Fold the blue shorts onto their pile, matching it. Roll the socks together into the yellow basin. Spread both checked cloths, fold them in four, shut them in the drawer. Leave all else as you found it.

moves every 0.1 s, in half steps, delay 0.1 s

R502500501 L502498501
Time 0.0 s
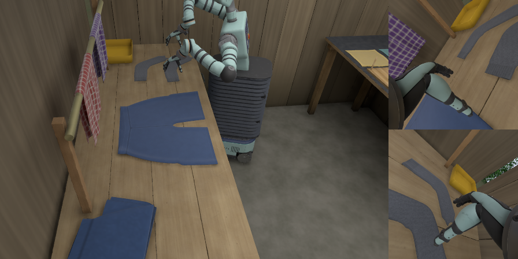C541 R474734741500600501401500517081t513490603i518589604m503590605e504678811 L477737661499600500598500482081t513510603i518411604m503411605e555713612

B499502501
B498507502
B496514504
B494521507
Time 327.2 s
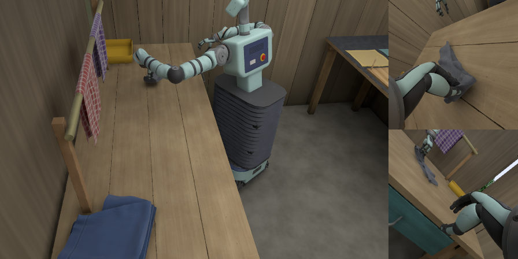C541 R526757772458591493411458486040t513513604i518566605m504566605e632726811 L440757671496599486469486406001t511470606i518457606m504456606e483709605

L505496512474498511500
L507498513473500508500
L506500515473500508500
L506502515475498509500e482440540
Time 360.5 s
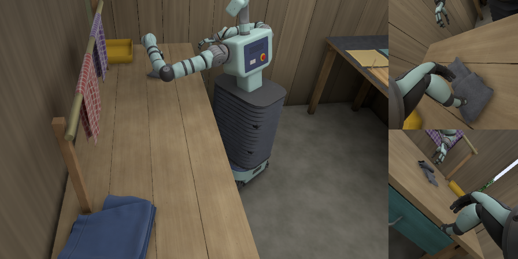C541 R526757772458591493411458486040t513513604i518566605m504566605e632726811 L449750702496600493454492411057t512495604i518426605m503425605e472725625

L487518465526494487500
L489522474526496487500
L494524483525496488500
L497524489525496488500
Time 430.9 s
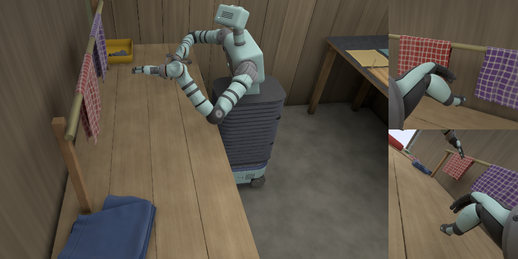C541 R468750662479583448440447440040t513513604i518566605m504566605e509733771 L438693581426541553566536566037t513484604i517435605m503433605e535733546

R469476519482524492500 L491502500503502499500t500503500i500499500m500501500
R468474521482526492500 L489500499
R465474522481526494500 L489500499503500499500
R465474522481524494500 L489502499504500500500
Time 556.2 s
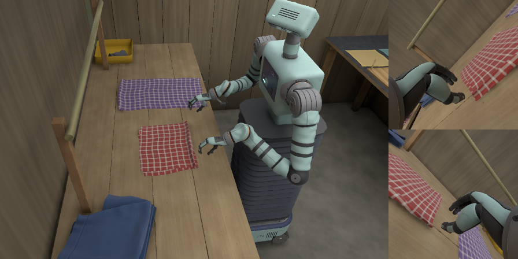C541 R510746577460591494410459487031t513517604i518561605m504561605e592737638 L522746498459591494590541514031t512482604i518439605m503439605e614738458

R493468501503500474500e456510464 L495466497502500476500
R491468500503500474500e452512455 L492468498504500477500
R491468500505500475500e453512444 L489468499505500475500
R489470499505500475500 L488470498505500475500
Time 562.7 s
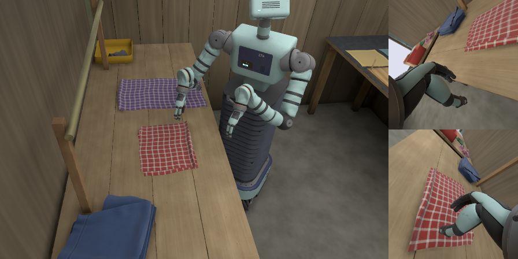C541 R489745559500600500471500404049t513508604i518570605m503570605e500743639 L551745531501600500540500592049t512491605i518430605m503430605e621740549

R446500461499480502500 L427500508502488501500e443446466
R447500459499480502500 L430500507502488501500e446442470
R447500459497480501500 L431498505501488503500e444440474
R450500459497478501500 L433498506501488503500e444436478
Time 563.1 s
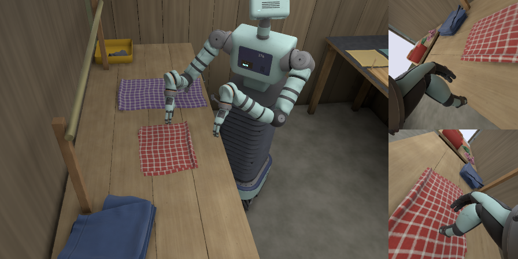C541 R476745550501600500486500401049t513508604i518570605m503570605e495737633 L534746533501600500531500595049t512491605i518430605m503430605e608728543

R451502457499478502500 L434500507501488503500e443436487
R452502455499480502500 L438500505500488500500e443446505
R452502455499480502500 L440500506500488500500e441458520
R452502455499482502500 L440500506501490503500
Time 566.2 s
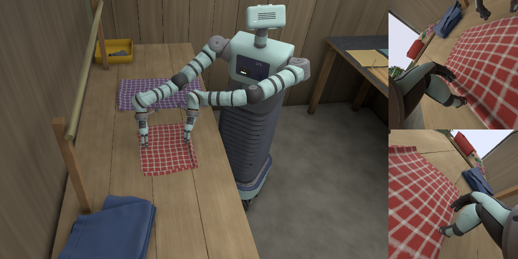C541 R450760524501600500511500401049t513508604i518570605m503570605e488722605 L502760534500600500516500599049t512491605i518430605m503430605e578700546

hold
hold
R504504502 L502504501
R504510502 L501510503
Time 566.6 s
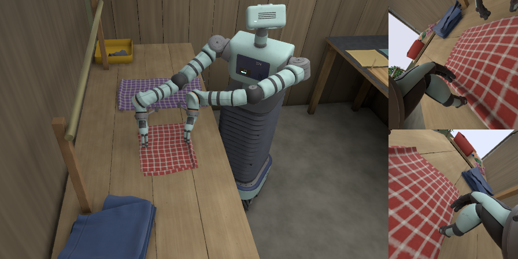C541 R450760524501600500511500401049t513508604i518570605m503570605e488722605 L502760534500600500516500599049t512491605i518430605m503430605e578700546

R504516502 L501516503
R502520501499500502500 L499522502
R502524501 L498524504
R504524502 L499524502
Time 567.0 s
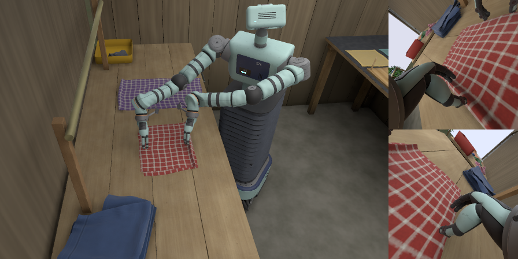C541 R450764524500600500511500401049t513508604i518570605m503570605e489723605 L501764535501600500516500599049t512491605i518430605m503430605e577703548

R504522502 L501522503
R504522502 L501522503
R504518502 L499518502
R502512501 L499512502
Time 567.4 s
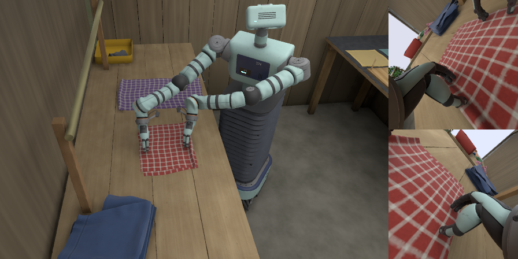C541 R450769524500600500511500401049t513508604i518570605m503570605e490724604 L501769535500600500516500599049t512491605i518430605m503430605e576706551

R502506501 L501508503
Lm500499501
hold
Lt501501500
Rt500504500i500497500m500498500 Lt501497500i500503501m500502501
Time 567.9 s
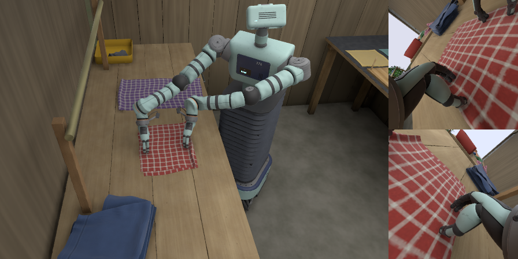C541 R451770524500600499511499401049t513508604i518570605m503570605e490724604 L500769535500600499516501599049t512491604i517430605m503430605e576706551

Rt500506500i500495500m500495500 Lt500495500i500506500m500505500
Ri500495500
Rt500505500i500495500m500496500 Lt500495500m500505500
R501504503t500505500i500495500m500496500 Li500505500m500504500
Ri500495500m500496500 Lm500504500
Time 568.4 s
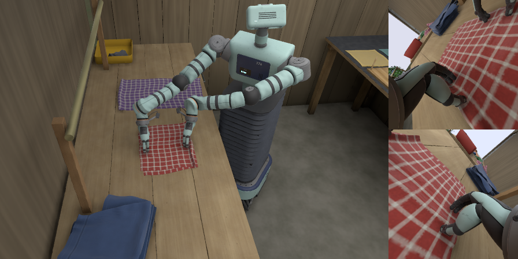C541 R451770524500600500511500401040t512512604i518564605m503565605e490724604 L500769535500600499516501599041t512488604i517434605m503434605e576706551

Rt500504500i500495500m500496501 Lt500496500i500505500m500504500
Rt500505500i500495500m500496501 Lt500495500m500504500
Ri500495500m500496500 Li501504500m500504500
Rt500505500i500495500m500495500 Lt501495500i501504500m500504500
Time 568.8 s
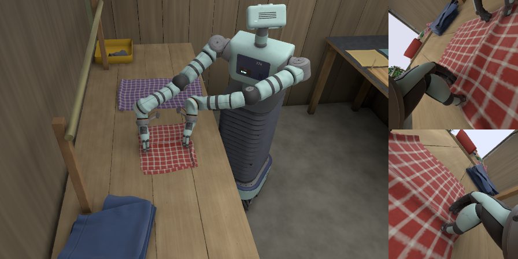C541 R451770524500600499511499401031t512516605i518559605m503560605e490724604 L500769535500600500516500599035t512486605i517437605m503438605e576706551

Rt500505500i500494500m500495500 Lt501495500i500504500m500504500
Rt500505500i500494500m500495500 Lt500495500i500504501m500504501
Rt500506500i500494500m500495500 Lt500495499i500504500m500504500
Rt500506500i500494500m500495500 Lt500494500i500505500m500505500
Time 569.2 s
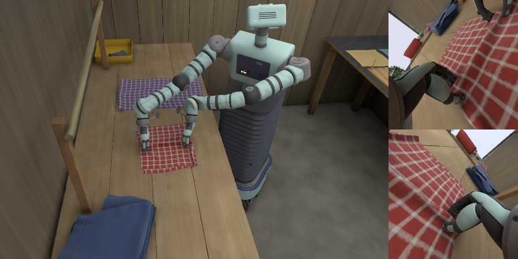C541 R451770524500600499511499401022t512519605i518553606m504554605e490724604 L500769535500600499516501599028t512482605i518440606m503442605e576706551

Rt500506499i500493499m500495500 Lt500495500i500506500m500505500
Rt500506499i500493499m500495500 Lt500496500m500505500
Rt500506500i500493500m500495500 Lt500495500i500506500m500505500
Rm500495500 Lt500495500i500506500m500505500
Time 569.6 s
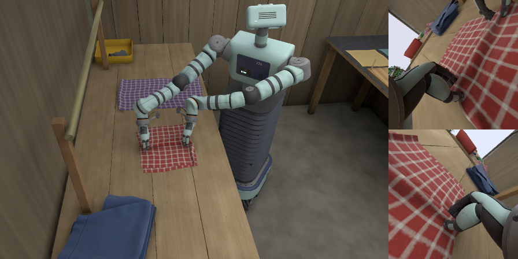C541 R451770524500600499511499401011t513524605i518546606m504548605e490724604 L500769535500600499516501599019t512478605i518445606m503448605e576706551

Rt500506500i500493499m500495500 Lt500495500i500507500m500505500
Rt500503499i500492498m500495500 Lt500494500i500501500m500505500
Ri499496499m500495500 Lt500493499i500500499m500506499
Rm500495500 Lt500493499m500506499
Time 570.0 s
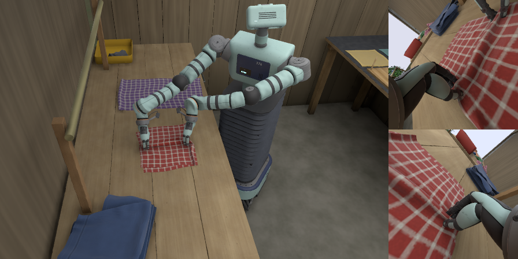C541 R451769524500600499511500401008t512523605i519543606m503543606e490724604 L500769535500600499516501599011t512474605i518448606m503453606e576706551

Rt501506499i499496498m500499499 Lt500498500m500506500
Rt502520494i498486494m500496497 Lt500498499m500501500
Rt504533487i497478489m501492495 Lt502484494i499509497m501505497
Rt506540479i495474485m501489493 Lt504470487i499518493m501509495
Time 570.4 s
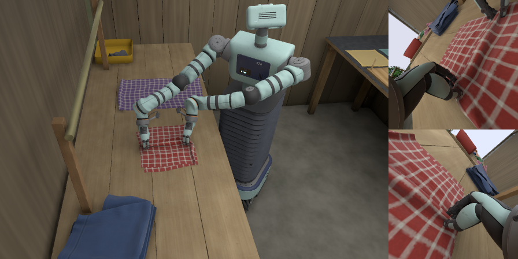C541 R451770524500600500511500401000t511528604i520539604m504541604e490724604 L500769535500600500516500599005t513470604i518450604m503456605e576706551

Rm501489493 Lt505464479i499522489m501512493
Rt507536479i495477485m500488493 Lt504467480
Rt507536480m501487493
Ri496476484
Rt507537480 Li499520490m501512494
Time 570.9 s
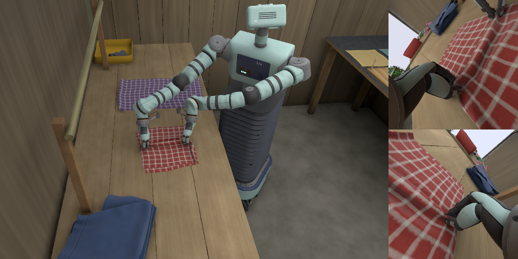C541 R451770524500600499511499401000t510529604i518539604m503541605e490724604 L500769535500600500516500599000t514466603i517453604m504456604e576706551

hold
hold
Rt508537479m502486492 Lt504467480i499521489m503512494
hold
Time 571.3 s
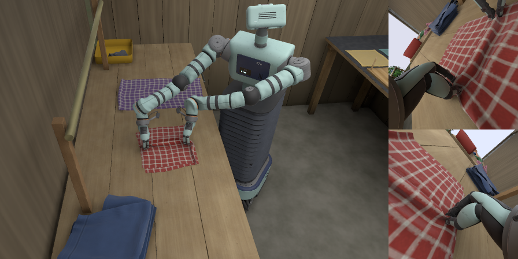C541 R451770524500600499511499401000t510530604i518539604m503541605e490724604 L500769535500600500516500599000t514466603i517453604m502457604e576706551

hold
Rm502486492 Lt504467480m501513493
Lm501513493
hold
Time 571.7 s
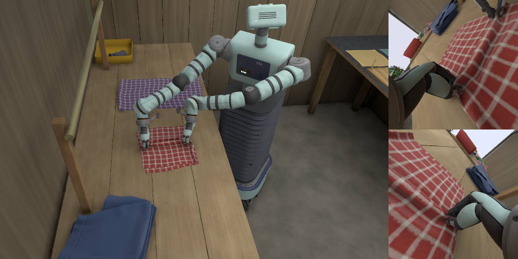C541 R451770524500600499511499401000t510530604i518539604m503541605e490724604 L500769535500600500516500599000t514466603i518453604m504457605e576706551

hold
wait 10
R499496502 L503500499
R499488502 L503490499
R499478502 L502478501
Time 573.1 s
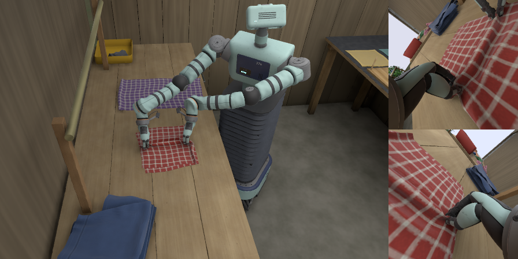C541 R451769524500600500511500401000t510530604i518539604m503541606e490724605 L500768535500600500516500599000t514466603i518453604m504457605e576706551

R501466503 L504468502
R501462503 L505464503
R501464503 L506464501
R502464501 L504466502
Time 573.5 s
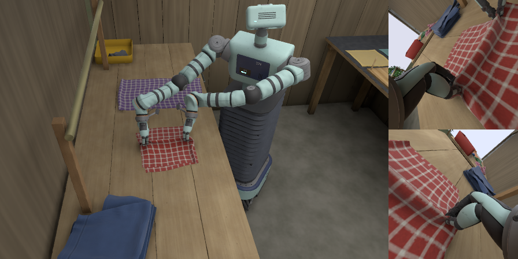C541 R450762524500600499511499401000t510530604i518539604m503541606e489723605 L500761535500600500516500599000t514466603i518453604m504457605e577702548

R500464500 L504466500
R499470502 L504472500
R501478503 L504480502
R501486503 L504488502
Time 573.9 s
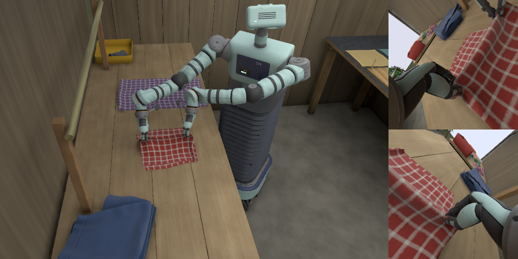C541 R450756524500600500511500401000t510530604i518539604m503541606e488722605 L500756535500600500516500599000t514466603i518453604m504457605e577699547

hold
hold
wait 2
R500488504499502502500 L506490501500502500500
R500476509499506502500 L507478499497506501500e508480486
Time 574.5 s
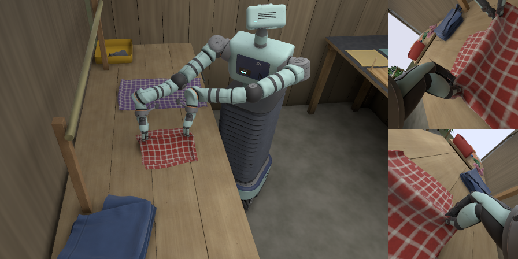C541 R450755524500600499511499401000t510530604i518539604m503541606e488722605 L500755535500600500516500599000t514466603i518453604m504457605e578698546

R501464514497508501500 L510464499496508500500
R502456517496510500500 L512456500496510500500
R503454520496512500500 L510456499496510500500
R502458522496512500500 L511458497496510498500
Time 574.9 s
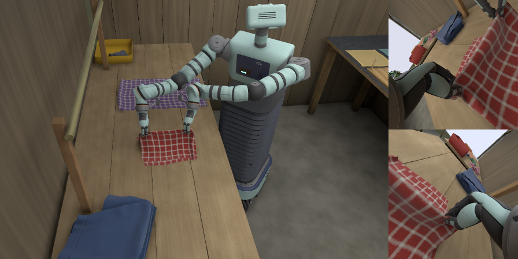C541 R451747527500600497504497400000t510530604i518539604m503541606e487725609 L501747535500600497523503597000t514466603i518453604m504457605e580692542

R504462523494510499500 L510462499495510497500
R504468523494512499500 L508468498494510499500
R503474524496514500500 L506474497495514502500
R504478525495518502500 L507478495495518502500
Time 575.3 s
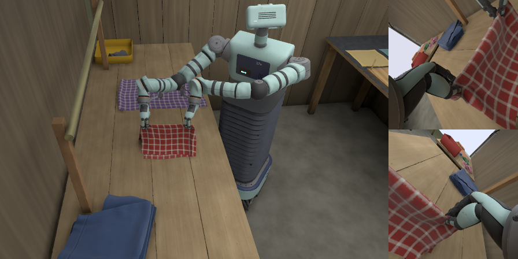C541 R451740531500600493495493400000t510530604i518538604m503541605e486729614 L502740534500600493530507595000t514466603i518453604m504457605e582688539

R508480527494520503500 L506482497493518501500
R510482528495520502500 L505482496492518502500
R509482530493520501500 L505482496494520503500
R509484530492520502500 L505484496495520502500
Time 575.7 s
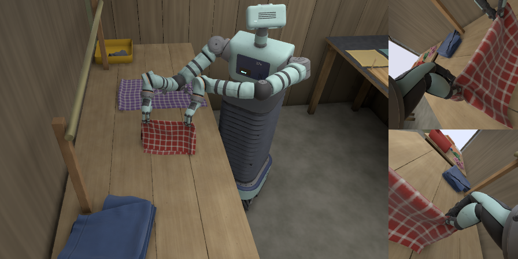C541 R453736536497599488481488403000t510530604i518538604m503541606e486734620 L503736533497599488543512589000t514466603i518453604m504457605e586687535

R510486531494520503500 L505486496495520502500
R512486532495520502500 L505486496494520503500
R514488533495520502500e511524517 L505488496494518503500
R516490534495520502500 L505490496492518502500
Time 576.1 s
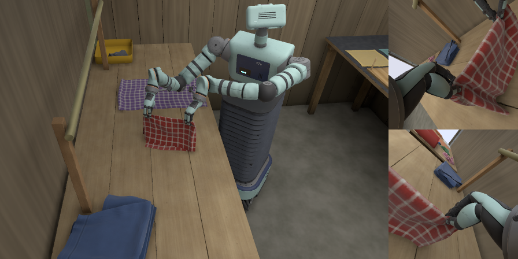C541 R454733543493598484466482408000t510530604i518538604m503541606e488739625 L503733531494599484556517581000t514466603i518453604m504457605e590686531

R516492534493520501500i496477485 L505492496492518502500
R515490536493520501500 L505492496495520502500
R516492536495520502500 L506494494495520502500
R516496536495520502500 L506496494494518503500
